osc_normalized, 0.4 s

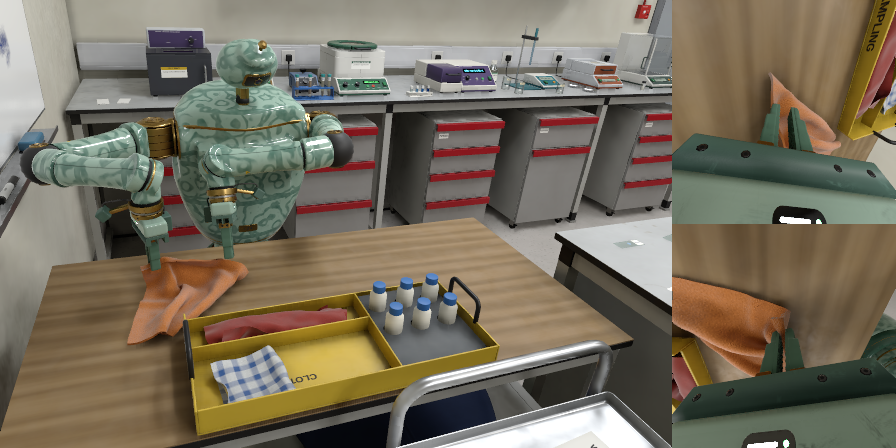R 521 -280 876, 0 0 -100, -97 -25 0, 6. L 511 -114 871, 37 0 -93, 90 -24 36, 13. Base. Camera 1543 -262 1462, -83 34 -44, 35 93 5

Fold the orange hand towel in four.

[0.000, 0.000, 0.000, 0.000, 0.000, 0.000, 0.91, 0.014, 0.002, -0.032, -0.134, 0.025, -0.048, 0.76, 0.000, 0.000, 0.000]
